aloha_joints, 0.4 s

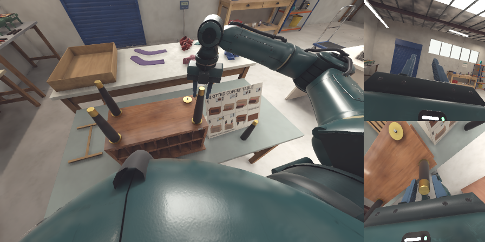R joints 81 47 -72 107 88 -103 86, 443 -206 428, -1 0 -100, -47 -88 1, 38. L joints 75 68 -54 128 -9 -50 85, 521 260 782, 89 -9 46, -10 -100 0, 42. Torso joints 486. Base. Head -17 52. Camera 101 -22 746, 59 -18 -79, -29 -96 0
[1.308, 1.185, -0.942, 2.233, -0.158, -0.868, 1.478, 0.38, 1.417, 0.825, -1.261, 1.860, 1.530, -1.794, 1.508, 0.35, 0.486, 0.000, 0.000, 0.000, -0.296, 0.909]

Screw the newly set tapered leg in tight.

[1.308, 1.185, -0.942, 2.234, -0.158, -0.869, 1.478, 0.38, 1.409, 0.824, -1.250, 1.867, 1.521, -1.799, 0.611, 0.35, 0.486, 0.000, 0.000, 0.000, -0.297, 0.908]
